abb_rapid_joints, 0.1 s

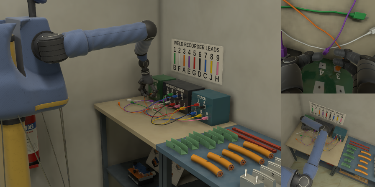R joints 97 3 -118 75 -60 3 63, 896 127 45, 20 3 -98, -20 98 -1, 28, tips 0 -26 159, 15 24 160, -15 25 160. Torso joints 767. Base. Camera -503 -1916 739, 52 81 -26, 84 -55 -2
MoveAbsJ [97.4,2.7,-118.2,75.3,-59.8,3.3,62.8], vmax, fine, tool0;
g_MoveTo 27.7;
Set_thumb [0.0,-25.8,158.5];
Set_index [15.2,24.1,160.2];
Set_middle [-15.2,24.7,160.0];
Set_torso [766.8];
Set_base [0.0,0.0,0.0];

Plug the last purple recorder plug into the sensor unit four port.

MoveAbsJ [95.9,2.5,-118.5,74.3,-59.0,2.6,62.1], vmax, fine, tool0;
g_MoveTo 27.9;
Set_thumb [0.0,-25.9,158.5];
Set_index [15.2,24.3,160.1];
Set_middle [-15.2,24.8,159.9];
